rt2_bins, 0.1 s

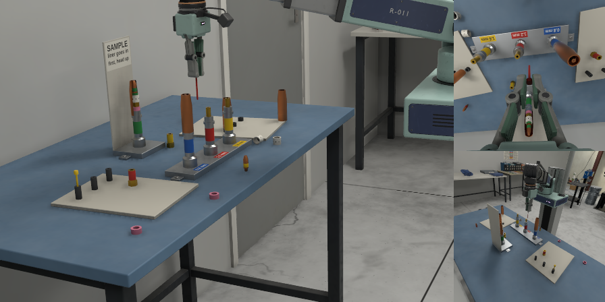R 621 290 1067, 0 1 -100, 10 99 1, 8. Camera -205 1782 1388, 43 -85 -29, -90 -44 -5

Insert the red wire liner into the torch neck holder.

0 126 125 123 128 128 128 255
